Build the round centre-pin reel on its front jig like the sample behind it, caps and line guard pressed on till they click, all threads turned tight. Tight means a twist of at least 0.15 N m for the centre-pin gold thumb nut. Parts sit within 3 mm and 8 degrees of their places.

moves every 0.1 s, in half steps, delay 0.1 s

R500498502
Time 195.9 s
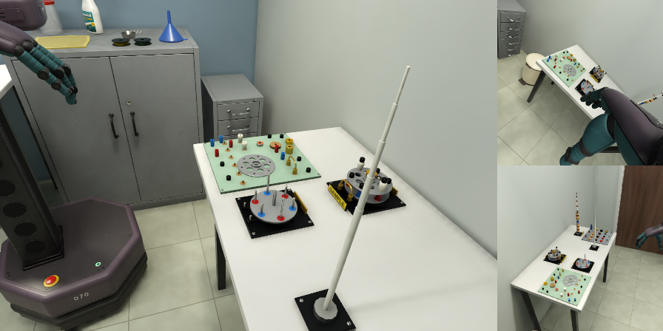C535 R423549356500600500587500550096t515488623i521606624m504606625r487607622l472604602e374444404

B500497500
B502489500
B504478500
R502502498 B505467500
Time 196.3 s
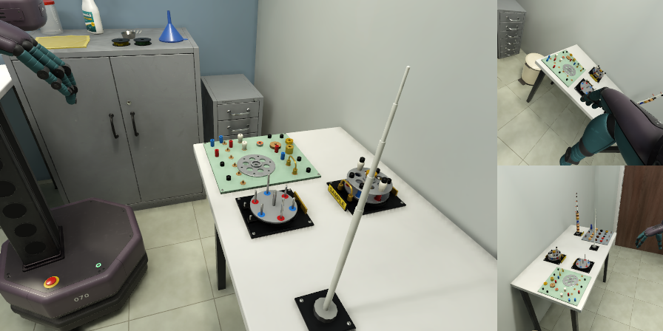C535 R424549355500600500587500550096t515488623i521606624m504606625r487607622l472604602e375444402

B506457500
B508449500
B510442499
B510438499
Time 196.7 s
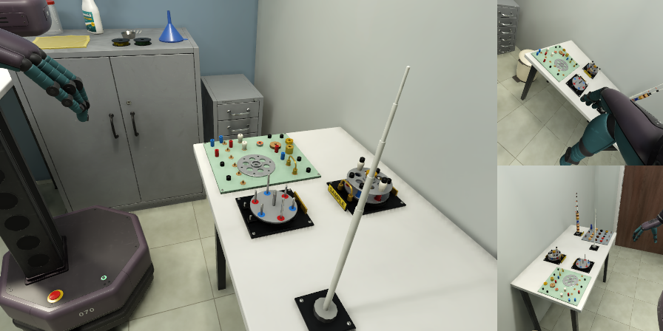C535 R436549340500600500587500550096t515488623i521606624m504606625r487607622l472604602e385444389

B510435499
B510435500
B510436500
B509439500
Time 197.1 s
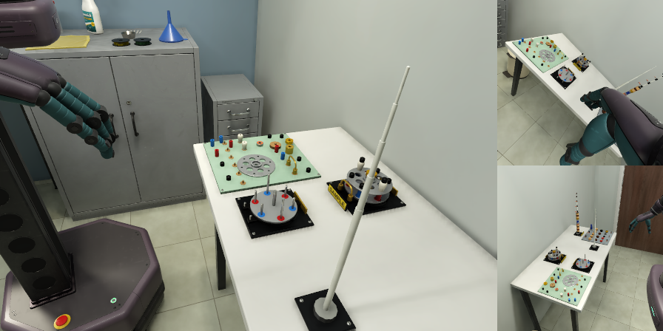C535 R453549318500600500587500549096t515488623i521606624m504606625r487607622l472604602e402444368

B509444500
B508452500
B506460500
B504470499
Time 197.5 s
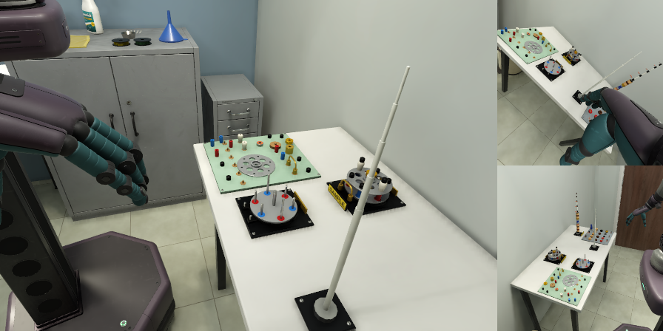C535 R467549300500600500587500549096t515488623i521606624m504606625r487607622l472604602e417444350

B503480500
hold
hold
hold
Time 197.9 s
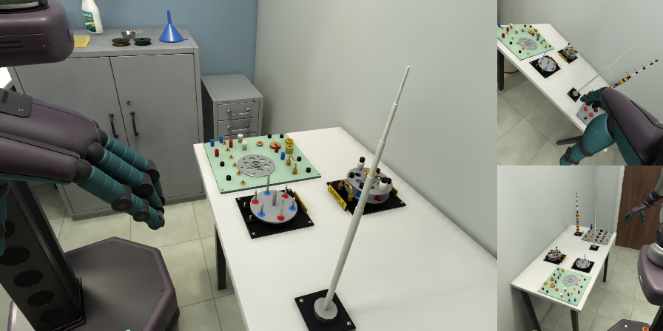C535 R472549295500600500587500549096t515488623i521606624m504606625r487607622l472604602e422444342

hold
hold
hold
hold
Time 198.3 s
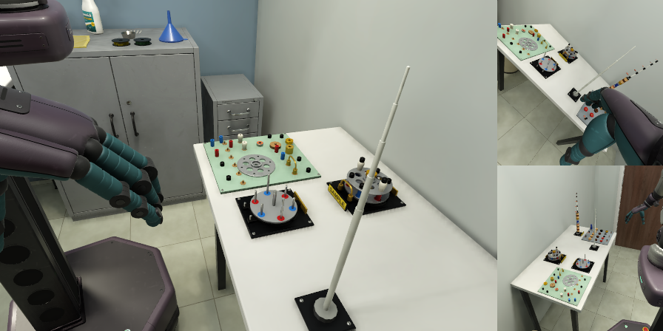C535 R471549295500600500587500549096t515488623i521606624m504606625r487607622l472604602e422444343

hold
hold
R500504502
R500516502e500518500
R500530502e500532500
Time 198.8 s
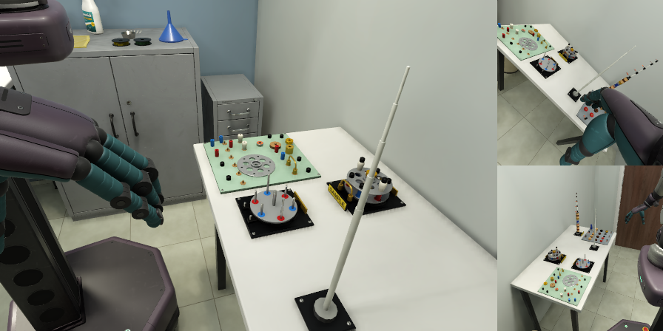C535 R471550295500600500587500549096t515488623i521606624m504606625r487607622l472604602e422444342

R500546502e500548500
R498558502e500558498
R498568502e502564496
R498566502e500564496
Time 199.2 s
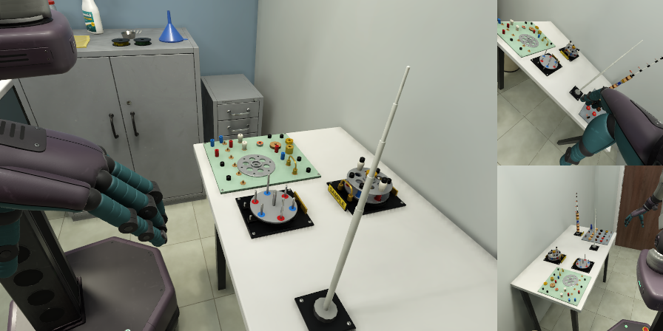C535 R471557295500600500587500549096t515488623i521606624m504606625r487607622l472604602e423450342

R500562502e500562498
R500558502e500560500
R500558502e500560500
R500558502e500560500
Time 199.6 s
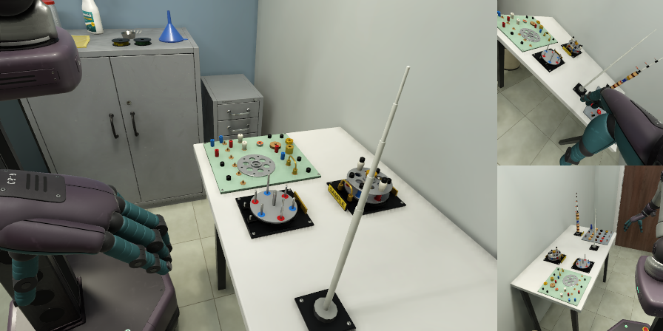C535 R471567295500600500587500549096t515488623i521606624m504606625r487607622l472604602e423460342

R500560502e500562498
R500560502e500560500
R498558502e500560500
R498556502e500560500
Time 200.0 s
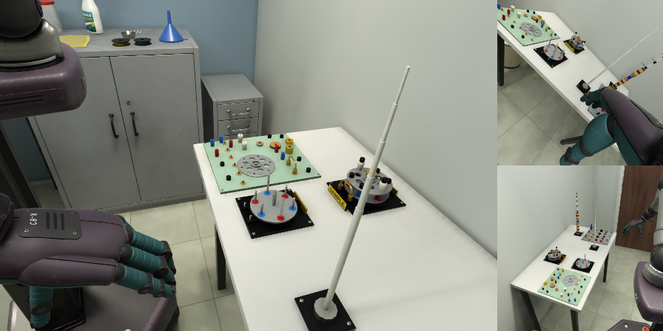C535 R471577295500600500587500549096t515488623i521606624m504606625r487607622l472604602e423469342

R498556502e500560500
R500558502e500560500
R500556502e500560500
R500550502e500556502
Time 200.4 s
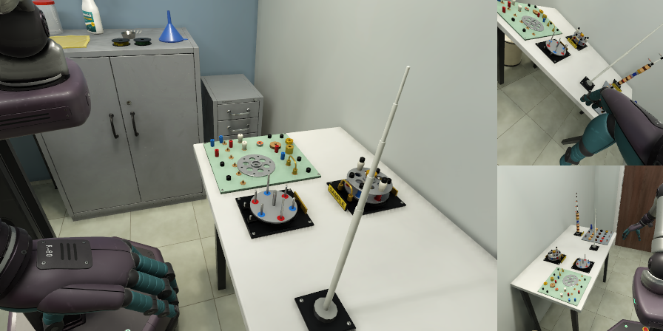C535 R471586295500600500587500549096t515488623i521606624m504606625r487607622l472604602e423479342

R500538502e500546504
hold
hold
hold
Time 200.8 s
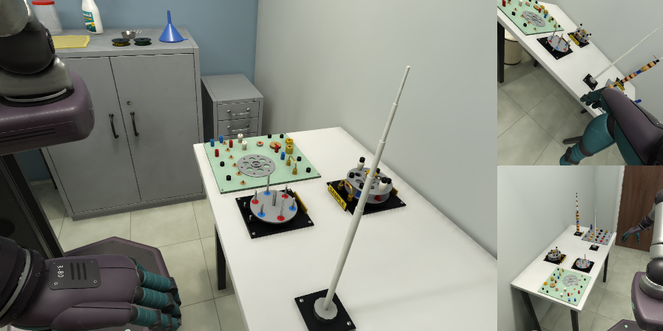C535 R471591295500600500587500549096t515488623i521606624m504606625r487607622l472604602e422486342

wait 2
Rr500499500
Ri501500500m501500500r500482501l500495503
Ri502500500r501452490l503467506
Ri502500500m502500500r502438461l507440489
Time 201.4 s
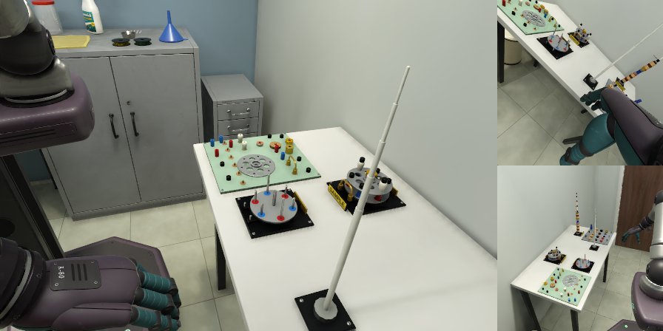C535 R471592295500600500587500549096t515488623i522605624m504606625r488595623l472601604e422487342

Rr502457449l507443460
Rr501483462l502471455
Rr501498481l500496471
Rl500502489
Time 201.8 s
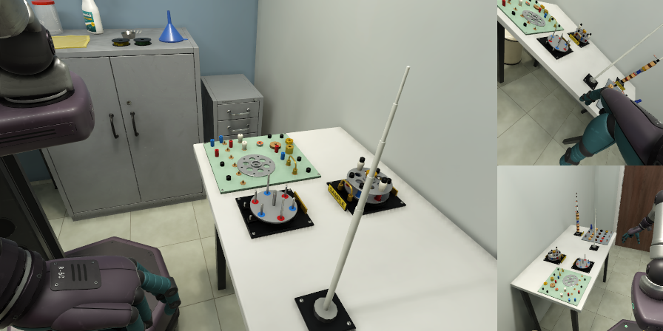C535 R471592295500600500587500549096t515488623i523606624m506606625r490540572l478538566e422487342

R500500504t500504501i500494501m500495500r500500495l501500496
R500500522t500512501i500485501m500488500
R504500547i501486501m500488500
R509498583500502500500t500513500i501489500m500488500
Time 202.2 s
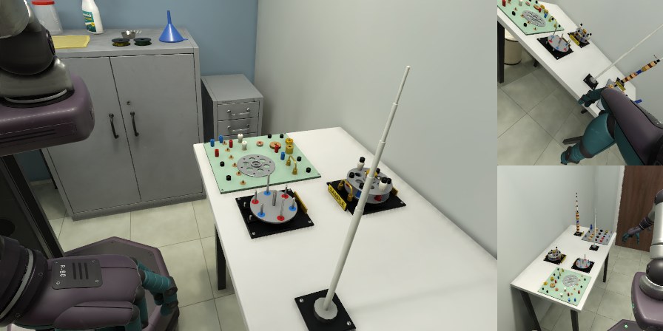C535 R471592296500600500587500549085t515496624i523594626m506598625r490540566l479539560e422486343

R512498614t500512500i500489500m500488500
R514500638500504500500t500513500i500489500m500488500
R513500650t500513500i500489500m500488500
R515502654500504500500t500511500i500488500m500488500
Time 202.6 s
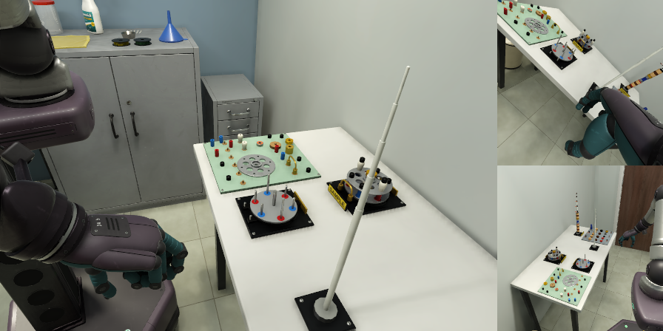C535 R473592310500600500588500548060t515509624i524582626m506585625r490540566l479539560e422479350

R513502654500504500500t500510500i500488500m500488500
R514502656500504500500t500509500i500494500m500488500
R512500656500504500500t500509500i500494500m500495500
R512500656500504500500t500503500m500495500
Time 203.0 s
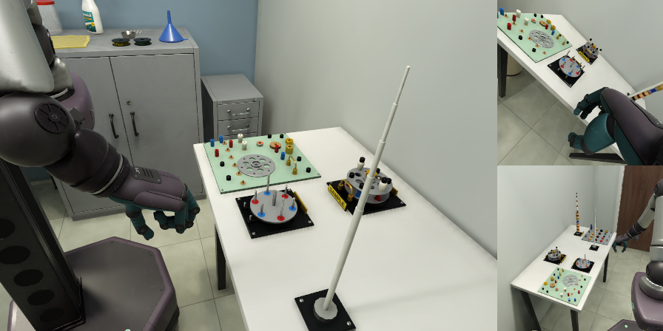C535 R476592337500600500589500546030t515523624i524569626m506568626r490540566l479539560e420471360

R512502656500506500500t500503500
R514502656t500502499i500497499m500498499l500500499
R515502654500506500500t501511497i499494498m500495498r500501498l500501498
R515502654t500502500i500499500m500499500r500501500l500500499e498482548
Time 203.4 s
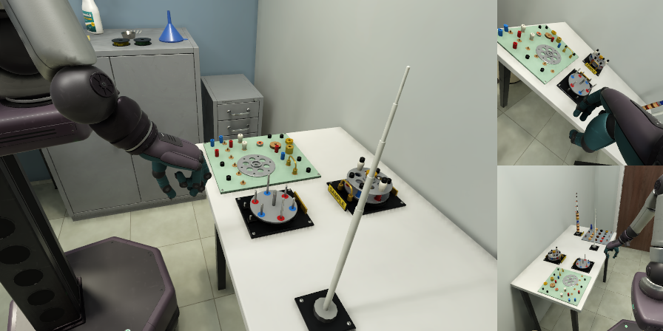C535 R478593361500600500590500544022t515528624i524564625m506565625r490540566l478539560e418465369

R513502654500506500500t500507499i499497499m500496499r500500499l501500499
R513502654502506500500t499496502i500503501m500502501r500500501l501500501
R513502654502506500500
R511504652502506500500i501503501l500500501
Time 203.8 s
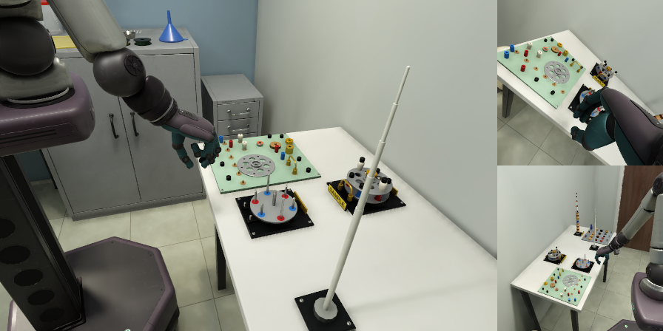C535 R481593385500600500591500541016t515532624i523563625m506563625r490540565l479539559e418463376

R511504650500506500500
R509506645500508500500
R511504644500508500500
R510504631500508500500
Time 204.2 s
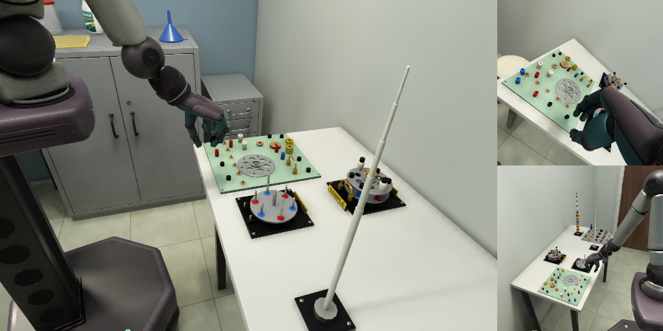C535 R483594408500600500592500538021t515529625i524564625m506564625r490540566l479539560e423462386

R512502617500508500500
R511504605
R507506597500506500500
R506508589500508500500
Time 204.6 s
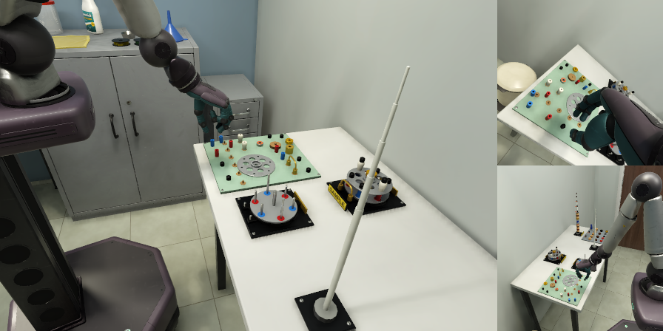C535 R485594424500600500594500535021t515529625i524564625m506564625r490540566l479539560e428461404

R506506573
R504502549
R502500524500502498500
hold
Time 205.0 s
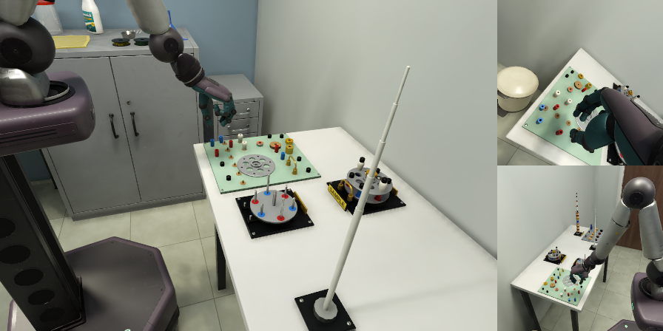C535 R486596437499600499595501532021t515529625i524564625m506564625r490540566l479539560e427463419

hold
hold
hold
R497514492e515508513
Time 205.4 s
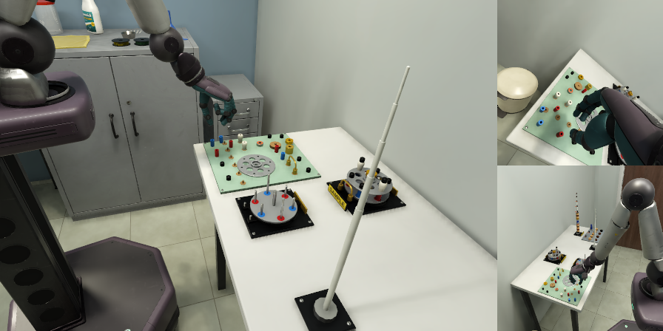C535 R486596438500600499595500531021t515529625i524564625m506564625r490540566l479539560e427463422

R495532486502500500500e532520529
R496558482e553540555
R495576484e566560574
R497576490e563566582
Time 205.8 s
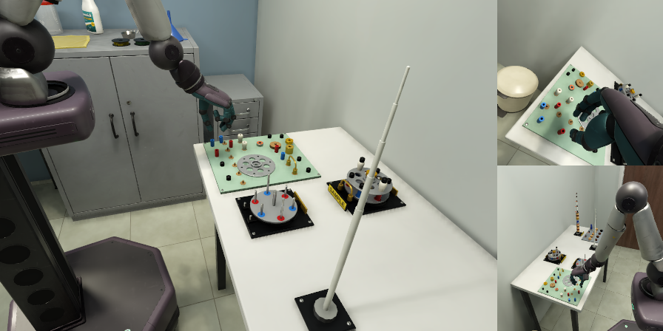C535 R486601436500600500595500531021t515529625i524564625m506564625r490540566l479539560e430465425

R499564494e550562575
R498540496e529544553
R498522496e513524529
hold
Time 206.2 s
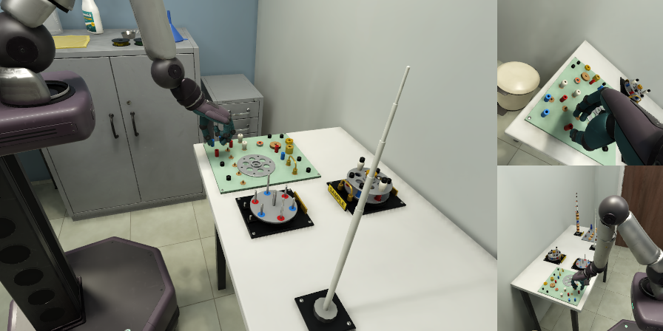C535 R486611435500600500595500531021t515529625i524564625m506564625r490540566l479539560e439475437

hold
hold
hold
R498512500e508516521
R498526498e512532541
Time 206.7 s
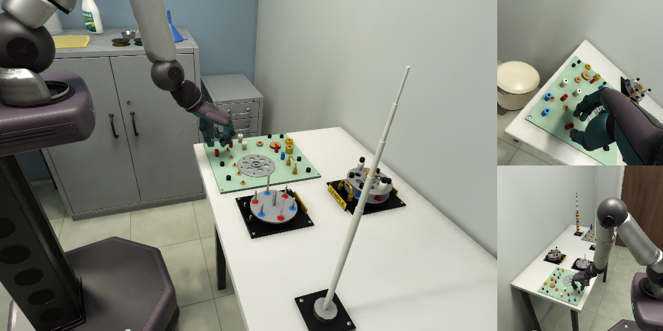C535 R486611435500600500595500531021t515529625i524564625m506564625r490540566l479539560e439476438

R498538500e517548558
R498540498e515552560
R498528498e510540545
Re506524529
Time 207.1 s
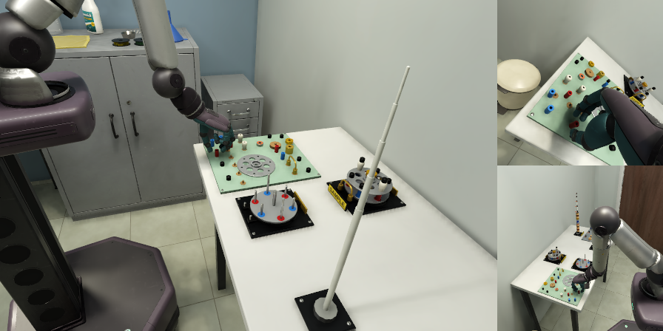C535 R485617435500600500595500531021t515529625i524564625m506564625r490540566l479539560e442482445

hold
Rt500507500i500495500m500495500
hold
Rt500507500i500494500m500495500
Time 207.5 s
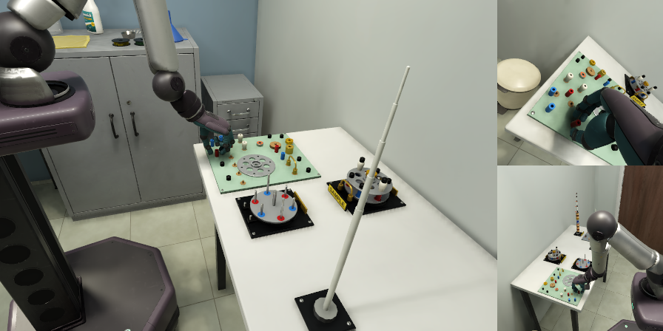C535 R486618435500600500595500531019t515530625i524564626m506563625r490540566l479539560e442485449

Rt500506500i500494500m500495500
Rt500506500i500494500m500495500
Rt500502500i500494500m500495500
Rt501505498i499498499m500499499
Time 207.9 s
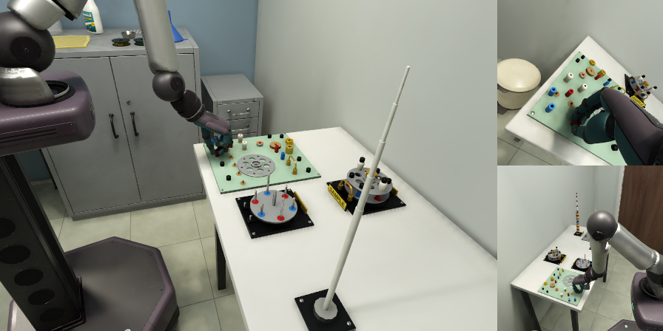C535 R486618435500600500595500531005t515537626i524556626m506557626r490540566l479539560e442485449

Rt501508497i499498498m500498498r500500497l500500498
R500496498t501509497
R500478498t501507498r500500497l501500497
R503452494t500506498i499496499r500500497
